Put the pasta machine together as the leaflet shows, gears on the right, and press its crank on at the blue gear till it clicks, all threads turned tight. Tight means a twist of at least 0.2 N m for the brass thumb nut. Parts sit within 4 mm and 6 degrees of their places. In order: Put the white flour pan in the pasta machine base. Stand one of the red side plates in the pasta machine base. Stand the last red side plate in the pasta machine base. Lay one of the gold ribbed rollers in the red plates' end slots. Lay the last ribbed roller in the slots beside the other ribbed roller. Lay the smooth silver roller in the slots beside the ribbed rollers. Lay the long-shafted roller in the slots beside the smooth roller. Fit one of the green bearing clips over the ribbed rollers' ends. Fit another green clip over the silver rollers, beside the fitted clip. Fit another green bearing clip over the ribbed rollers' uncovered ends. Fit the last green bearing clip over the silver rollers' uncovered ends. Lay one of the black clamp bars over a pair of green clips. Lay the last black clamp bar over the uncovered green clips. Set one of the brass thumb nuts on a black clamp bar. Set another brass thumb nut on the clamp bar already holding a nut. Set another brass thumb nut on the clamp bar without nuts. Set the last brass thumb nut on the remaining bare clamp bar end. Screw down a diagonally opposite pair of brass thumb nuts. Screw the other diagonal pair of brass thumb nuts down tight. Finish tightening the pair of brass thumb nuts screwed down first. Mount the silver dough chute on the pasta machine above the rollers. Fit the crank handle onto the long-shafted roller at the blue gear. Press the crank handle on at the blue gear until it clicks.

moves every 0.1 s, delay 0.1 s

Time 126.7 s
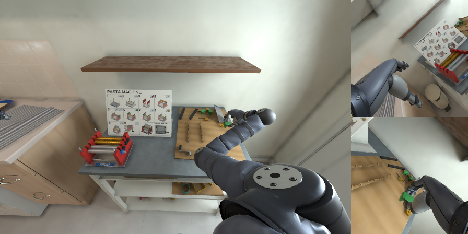C539 R576616384491597524468475591017t515530624i523562626m507563625r489543556l478542550e529611323 L342568321511593536473538412096t515512623i521394624m504394625r487393622l472396602e368565225 E467539

R481489494495494500500
R481489494496494501500e519515487
R472488492496491501500e546533469
R456487487494486501500e559533463
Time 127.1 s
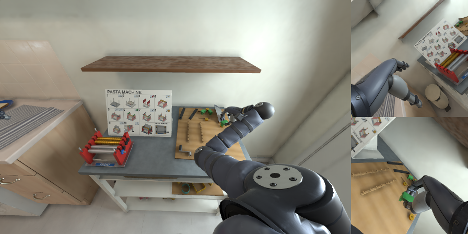C539 R568610381489598517460480589017t515530624i523562626m507563625r489543556l478542550e538617317 L342568321512593536473538412096t515512623i521394624m504394625r487393622l472396602e369565225 E467539

R443488483494484502500e549520470
R437490483496485502500e533511479
R434492486500486503500e523507484
R434495488502487503500e522504487
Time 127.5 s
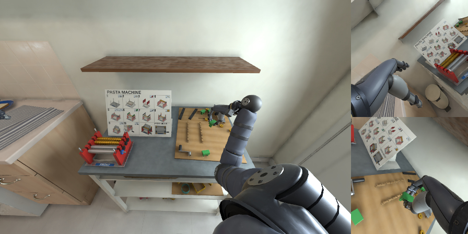C539 R546606375487599508443486581017t514531624i523562626m507563625r489543556l478542550e551622309 L342568321511593536472538412096t515512623i521394624m504394625r487393622l472396602e368565225 E467539

R435497488503488503500e524500491
R435498488503489503500e517498496
R435499488503490503500e497500502
R434499489503490503500t503519493i500491496m499491496e478502505
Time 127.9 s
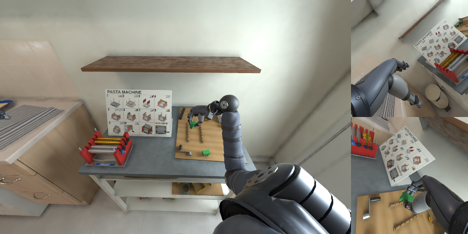C539 R518604370483598508430482569017t514531624i523562626m507563625r489543556l478542550e560623306 L342568321511593536473538412096t515512623i521394624m504394625r487393622l472396602e368565225 E467539

R433499489503490503500e469502507
R433499490503491502500e467501507
R435499490503491501500e465499508
R435499489502490501500
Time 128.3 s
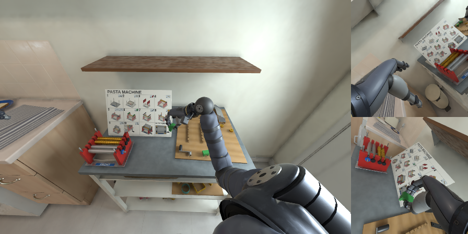C539 R486604365480597510420478556017t515531624i524562625m506563625r489543556l478542550e545623310 L342568321511593536473538412096t515512623i521394624m504394625r487393622l472396602e369565225 E467539

R435500489502490501500
R434501489502490501500
R434501489501490501500e472489511
R435501489501490501500e477484516
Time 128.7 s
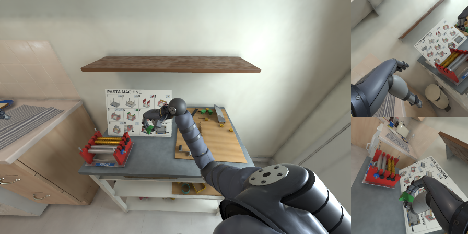C539 R461604361478597509413477544017t515531624i525562625m506563625r489543556l478542550e533620312 L342568321511593536473538412096t515512623i521394624m504394625r487393622l472396602e368565225 E467539

R435502490501490501500e479480519
R434503492501489501500e480474523
R434504495501489502500e478469524
R435505499501490502500e475465523
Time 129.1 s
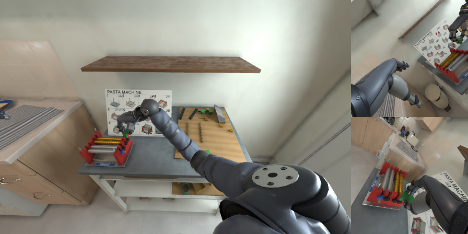C539 R432605356477597506407477530017t515531624i525562625m506563625r489543556l478542550e523611321 L342568321511593536473538412096t515512623i521394624m504394625r487393622l472396602e368565225 E467539

R436505503501490502500e466463517
R437505508501490502500e455465505
R442506509500491502500
R450506508501493502500
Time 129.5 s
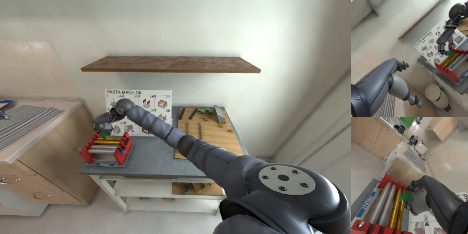C539 R404608357476597503404476515017t515530624i525562625m506563625r489543556l478542550e508596328 L342568321511593536473538412096t515512623i521394624m504394625r487393622l472396602e368565225 E467539

R461504507501494501500e465466494
R473502506501496501500e475469497
R486500506e486480498
R495500503
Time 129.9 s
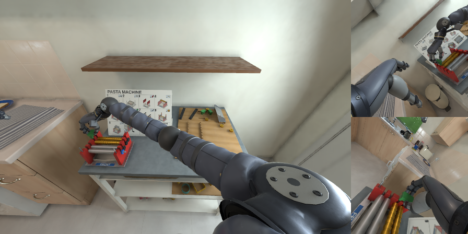C539 R387610360475597501403475505017t515531624i525562625m506563625r489543556l478542550e492581325 L342568321511593536473538412096t515512623i521394624m504394625r487393622l472396602e369565225 E467539

R499500501500500501500
hold
hold
hold
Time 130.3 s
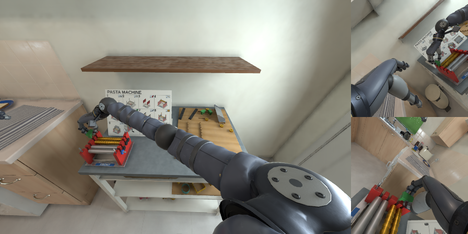C539 R385610361474597501404474505017t515530624i525562625m506563625r489543556l478542550e490579325 L342568321511593536473538412096t515512623i521394624m504394625r487393622l472396602e368565225 E467539

R500500500501500498500t503520494i498492498
R500500500501500496500
R499500500500501495500e494486501
R499500500500501494500
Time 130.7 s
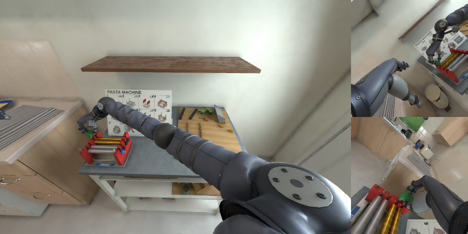C539 R385610361478598502403478505017t516531624i524563625m506563625r489543556l478542550e489578324 L342568321511593536473538412096t515512623i521394624m504394625r487393622l472396602e368565225 E467539

R499500501501500494500
R499500500501500494500
R499500500500501495500
R500500500500500496500e491485496
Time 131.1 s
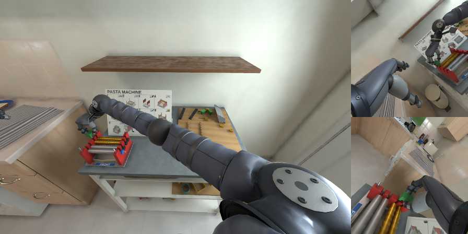C539 R385610361487599503401487506017t516531624i524563625m506563625r489543556l478542550e485571323 L342568321511593536473538412096t515512623i521394624m504394625r487393622l472396602e368565225 E467539

R500499500501500497500
hold
hold
hold
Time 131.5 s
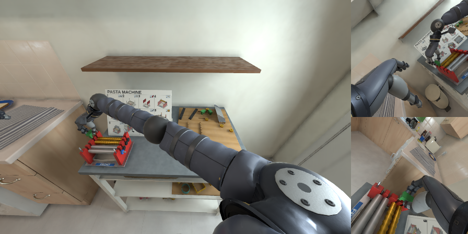C539 R385610361490599504401490506017t516531624i524563625m506563625r489543556l478542550e482567322 L342568321511593536473538412096t515512623i521394624m504394625r487393622l472396602e368565225 E467539

hold
R501501500499499500500
R501501501499498500500
R500501501499498499500
R500500500498498499500
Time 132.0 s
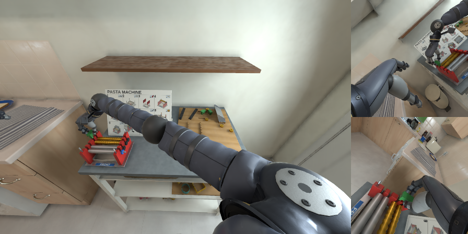C539 R385611361490600502401490504017t516531624i524563625m506563625r489543556l478542550e482566321 L342568321511593536473538412096t515512623i521394624m504394625r487393622l472396602e368565225 E467539

R500500499t501519493i499490497e487484489
R500501499500499500500e489486489
Re493491492
R501500500
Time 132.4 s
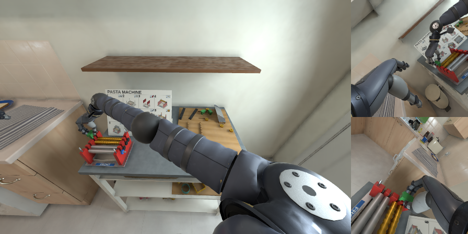C539 R385611361491600501400491502017t515531624i524563625m506563625r489543556l478542550e476559316 L342568321511593536473538412096t515512623i521394624m504394625r487393622l472396602e368565225 E467539

hold
hold
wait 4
Re504500505 Le500501500
Re503501505
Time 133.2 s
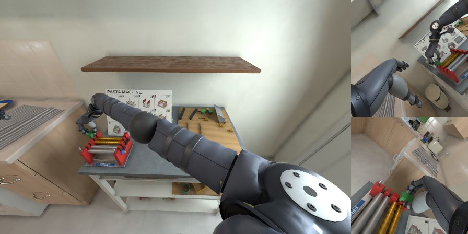C539 R385611361491600501400491502017t515531624i524562625m506563625r489543556l478542550e475558315 L342568321511593536473538412096t515512623i521394624m504394625r487393622l472396602e368565225 E467539

R501502500
R501507500e504515503
R501512499e505521505
R500510499e498504499
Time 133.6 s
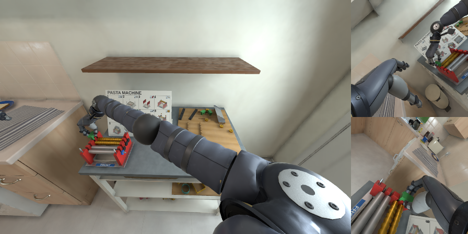C539 R385614361491600501400491502017t515531624i524562625m506563625r489543556l478542550e477560316 L342568321511593536473538412096t515512623i521394624m504394625r487393622l472396602e368565225 E467539

R501507500 L500498500
R501506498
R501505499e502510501
Re501510500
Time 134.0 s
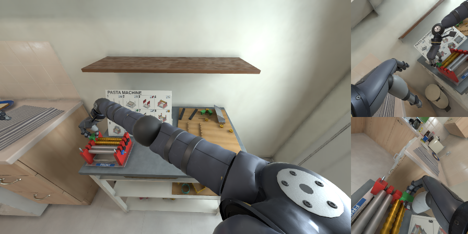C539 R385617361491600501400491502017t515531624i524562625m506562625r489543556l478542550e477563316 L342568321511593536473538412096t515512623i521394624m504394625r487393622l472396602e368565225 E467539

hold
hold
R501503499
hold
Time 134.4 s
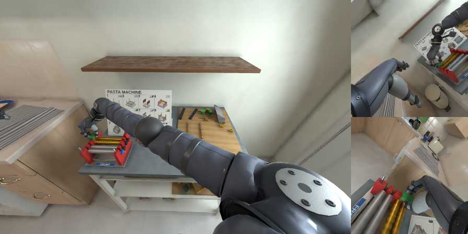C539 R385617361491600501400491502017t515531624i524562625m506562625r489543556l478542550e477565316 L342568321511593536473538412096t515512623i521394624m504394625r487393622l472396602e368565225 E467539

hold
hold
R500500499
R500498499
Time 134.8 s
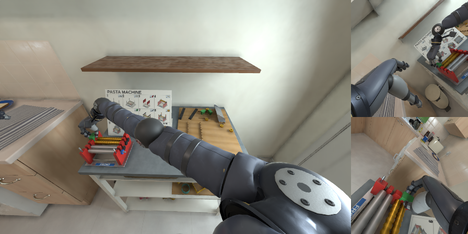C539 R385617361491600501400491502017t515531624i524562625m506562625r489543556l478542550e477565316 L342568321511593536473538412096t515512623i521394624m504394625r487393622l472396602e368565225 E467539

R500497500
R500495500
hold
hold
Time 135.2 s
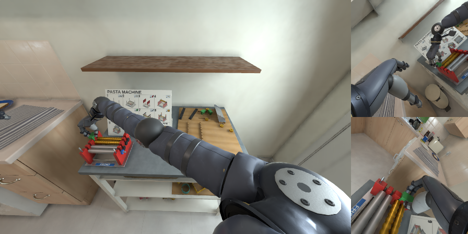C539 R385615361491600501400491502017t515531624i524562625m506562625r489543556l478542550e477565316 L342568321511593536473538412096t515512623i521394624m504394625r487393622l472396602e368565225 E467539

hold
hold
hold
hold
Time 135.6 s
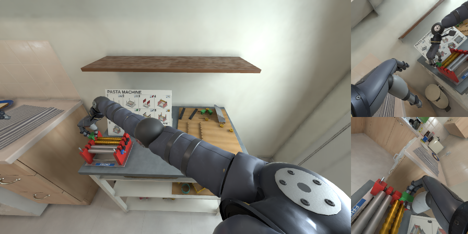C539 R385615361491600501400491502017t515531624i524562625m506562625r489543556l478542550e477565316 L342568321511593536473538412096t515512623i521394624m504394625r487393622l472396602e368565225 E467539

hold
hold
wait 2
R501499500
Re500501500 L501499500
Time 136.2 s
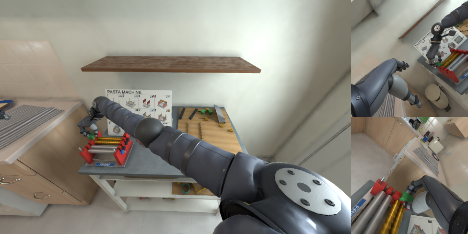C539 R385615361491600501400491502017t515531624i524562625m506562625r489543556l478542550e478565316 L342568321511593536473538412096t515512623i521394624m504394625r487393622l472396602e368565225 E467539

R500499500e500503500 Le499502501
Re500511501 L500499500e500505504
Re501516502 Le500507505
Re501514502 L500499500e500506505
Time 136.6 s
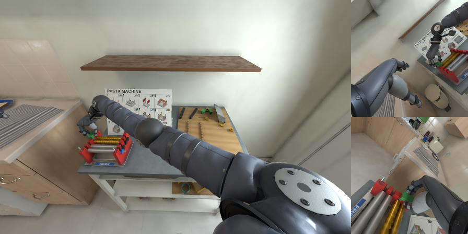C539 R385613361491600501400491502017t515531624i524562625m506562625r489543556l478542550e478565316 L342566321511593536473538412096t515512623i521394624m504394625r487393622l472396602e368564226 E467539

Re500512502 Le500506504
R501500499e499512502 Le500507504
Re500511502 L501500500e500506504
Rm500493497e500506501 Le500504503
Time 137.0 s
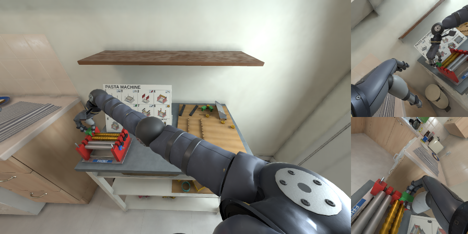C539 R385606361491600501400491502017t515531624i524562625m506562625r489543556l478542550e478564317 L342558321511593536473538412096t515512623i521394624m504394625r487393622l472396602e369560228 E467539

L500500500
R500499500e499499500 Le499501499
Re498500500
hold
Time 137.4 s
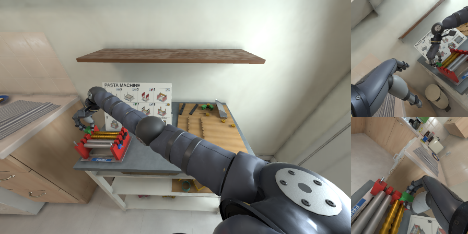C539 R385603361491600501400491502017t515531624i524562625m507563625r489543556l478542550e478563317 L342556321511593536473538412096t515512623i521394624m504394625r487393622l472396602e369558228 E467539

hold
R500501500499501500500
R499502500
R499503500499502499500
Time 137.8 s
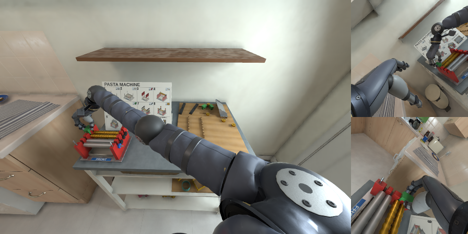C539 R385603361491600500400491503017t515531624i524562625m507563625r489543556l478542550e478563317 L342555321511593536473538412096t515512623i521394624m504394625r487393622l472396602e369558228 E467539

R499504500
R500505500500501500500
R500505500
hold
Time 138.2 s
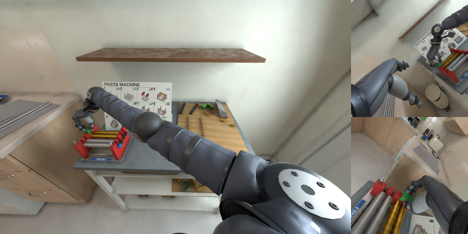C539 R385604361492600500400492505017t515531624i524562625m507563625r489543556l478542550e477560317 L342555321511593536473538412096t515512623i521394624m504394625r487393622l472396602e369558228 E467539

R500500500
hold
hold
hold
R500500500499500500500t501510498i499495499m499496499
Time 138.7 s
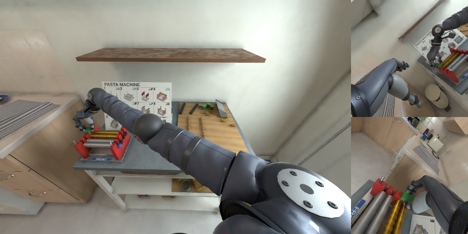C539 R385605361492600500400492505017t515531624i524562625m507563625r489543556l478542550e477561317 L342555321511593536473538412096t515512623i521394624m504394625r487393622l472396602e369558228 E467539

Rt499500500i500499500m500499500
R500499500t500499500i500501500m500501500
R500500500501500500500t500498500i500503500m500503500e500506501
Rt500497500i500504500m500504500e501508502
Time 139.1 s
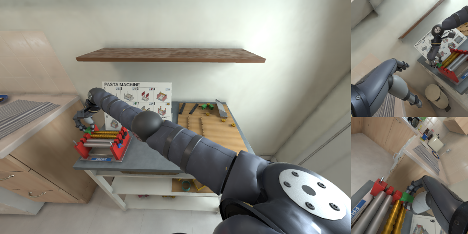C539 R385605361492600499400492505020t514529624i524563625m507564625r489543556l478542550e477558316 L342555321511593536473538412096t515512623i521394624m504394625r487393622l472396602e369558228 E467539

Ri500504500m500504500
Rm500502500r500499502l501499502
Rt501499500m500501500r500499503l500499503
R501498500t501497500i499503500m500502500r500498507l501498506
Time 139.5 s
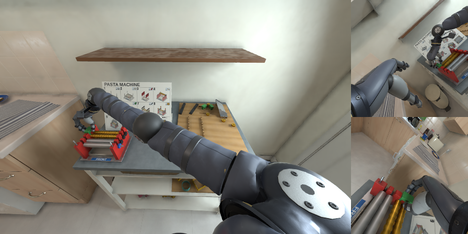C539 R385605361492600500400492505027t514526624i524568625m507568625r490542556l478542551e477560317 L342556321511593536473538412096t515512623i521394624m504394625r487393622l472396602e369558228 E467539

R502493500r500500505l500499503
R504489500m500502500r500500503l501498503
R510487500502498501500r500500502l501499503e514523513
R517489498504496501500r500500502e523533517
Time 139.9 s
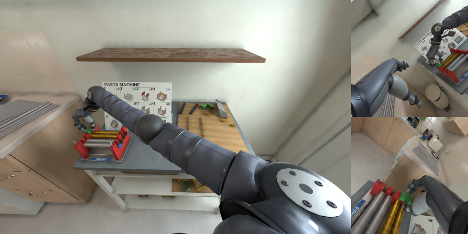C539 R385603361492600500400492505032t515523624i523570625m507570625r490541562l478540556e478563318 L342556321511593536473538412096t515512623i521394624m504394625r487393622l472396602e369558228 E467539

R528492495505493501500r500500502e531537521
R538492494506490501500r500500502l500500501e541533525
R548496493507486500500l500500501e549528527
R558498493507482499500r500499501
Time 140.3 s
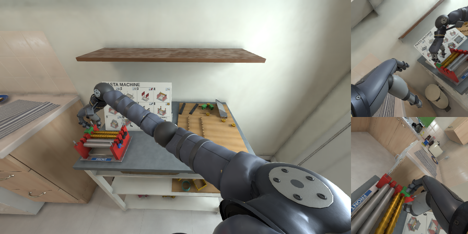C539 R397598360490599508401490495033t515523624i523571625m507571625r490541565l479539559e492578327 L342556321512593536473538412096t515512623i521394624m504394625r487393622l472396602e369558228 E467539

R564499494507480497500
R566500495507478497500
R566503497507477497500
R566505498506477497500
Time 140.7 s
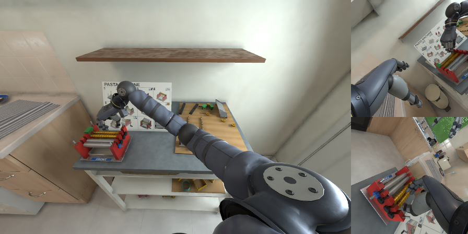C539 R423598357488598516406495466033t515523624i523571625m507571625r490540566l478539559e514588335 L342556321512593536473538412096t515512623i521394624m504394625r487393622l472396602e369558228 E467539

R566507499505477498500
R566508499504478499500
R566509499502478499500
R566509500499477499500
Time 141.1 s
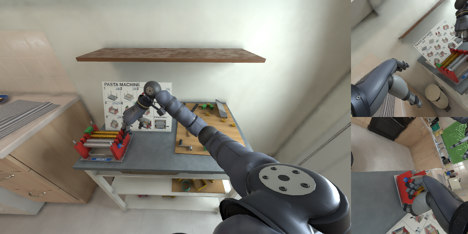C539 R451601356484596521423501437033t515523624i523571625m507571625r490540566l478539559e536594337 L342556321512593536473538412096t515512623i521394624m504394625r487393622l472396602e369558228 E467539

R566509500497476499500e548495499
R565509500495476498500e552481502
R565510499493476496500e553469503
R565510498493477495500e547467501
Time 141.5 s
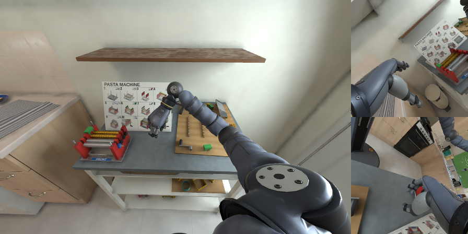C539 R483606355480597510453500412033t515523624i523571625m507571625r490540566l478539559e564588337 L342556321512593536473538412096t515512623i521394624m504394625r487393622l472396602e369558228 E467539

R564510497494478494500e541468498
R563511495496479493500e537470495
R562512494498479493500e535470492
R561512493500480493500e532476489
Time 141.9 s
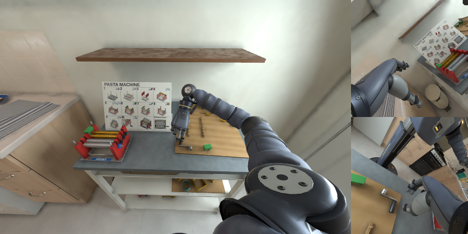C539 R507610352487599499480496402033t515523624i523571625m507571625r490540566l478539559e577578335 L342556321511593536473538412096t515512623i521394624m504394625r487393622l472396602e369558228 E467539

R557511493502482493500
R548510494502485494500
R538508495502488495500
R526506497502492497500
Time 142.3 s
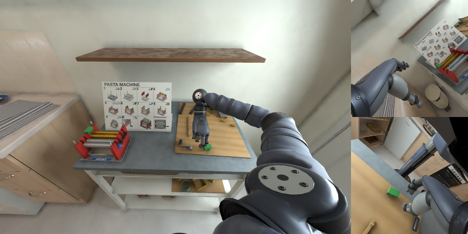C539 R532615349497600498507499400033t515523624i523571625m507571625r490540566l478539559e590570330 L342555321511593536473538412096t515512623i521394624m504394625r487393622l472396602e368558228 E467539

R516504498501495498500
hold
hold
hold
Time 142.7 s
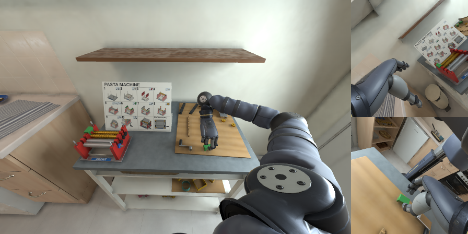C539 R540617348500600500515500401033t515523624i523571625m507571625r490540566l478539559e594568327 L342555321511593536473538412096t515512623i521394624m504394625r487393622l472396602e368558228 E467539

hold
hold
R499506500
R498513501t500504500i500496500m500496500
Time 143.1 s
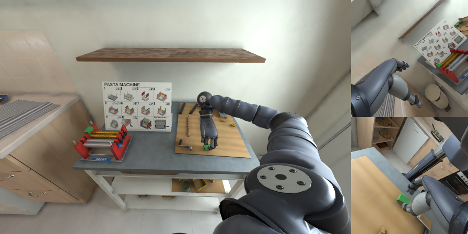C539 R539618348500600500515500401033t515523624i523571625m507571625r490540566l478539559e594568327 L342555321511593536473538412096t515512623i521394624m504394625r487393622l472396602e369558228 E467539

R499516501t500505500i500495500m500495500
R500514500t500505500i500495500m500495500
R500508500t500505500i500495500m500495500
Rt500504500i500495500m500495500
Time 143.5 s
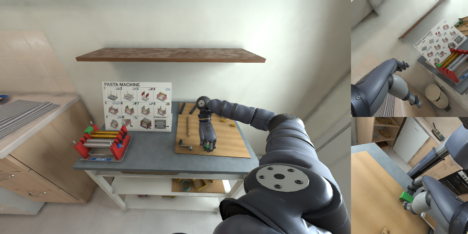C539 R539624348500600500515500401022t515528624i523565626m507565625r490540566l478539559e593570327 L342556321511593536473538412096t515512623i521394624m504394625r487393622l472396602e369558228 E467539

Rt500501500i500494500m500495500
Rt500505498i500498499m500499499
Rt501513496i499496498m499496498r500501498l500501498
Rt502521493i499493497m499493496r500500497l501500497
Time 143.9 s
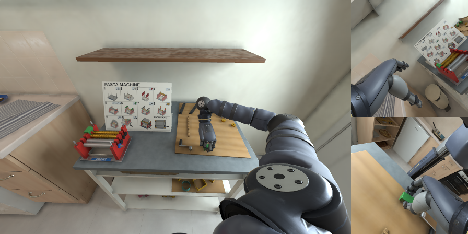C539 R539624348500600500515500401019t515529624i524562626m507563625r490540566l478539559e593570327 L342555321511593536473538412096t515512623i521394624m504394625r487393622l472396602e369558228 E467539

Ri499491497m499491496r500500497l501501497
R500500499i499490497r500500497l501501498
R500499499r500500497l501501498
R500494500i498490497r500500497l500500498
